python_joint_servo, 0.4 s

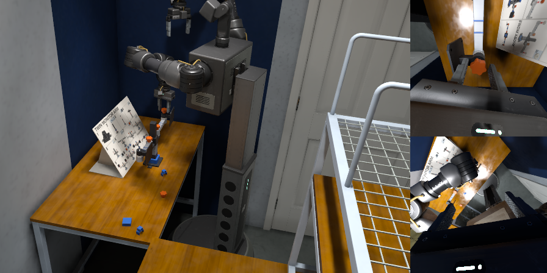R joints 160 15 -105 112 -61 63 -141, 330 -81 1481, 0 0 -100, -40 -92 0, 110. L joints 89 -13 -108 93 -72 -2 108, 398 -71 1028, 0 0 -100, 100 4 0, 44. Torso joints 914. Base. Camera -619 1626 2013, 35 -79 -50, -89 -44 7
right.servo_j([2.786, 0.255, -1.836, 1.957, -1.067, 1.100, -2.456])
right.gripper.move(0.110)
left.servo_j([1.561, -0.221, -1.887, 1.629, -1.257, -0.027, 1.888])
left.gripper.move(0.044)
torso.move(0.914)
base.move(0.000, 0.000, 0.000)

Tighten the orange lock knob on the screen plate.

right.servo_j([2.782, 0.256, -1.834, 1.962, -1.065, 1.095, -2.450])
left.servo_j([1.554, -0.220, -1.886, 1.624, -1.261, -0.032, 2.310])
left.gripper.move(0.007)
torso.move(0.916)
